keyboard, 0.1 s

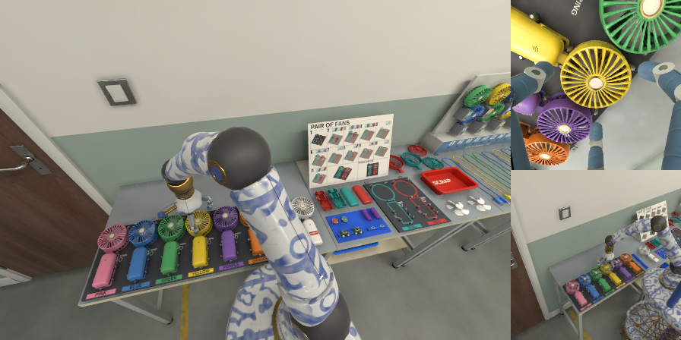R -225 650 388, 0 100 1, -22 -1 98, 100, tips 0 -58 147, 50 29 146, -50 29 147. Base. Camera 730, 0 72 70, 100 0 0

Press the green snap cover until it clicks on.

> f4 w1
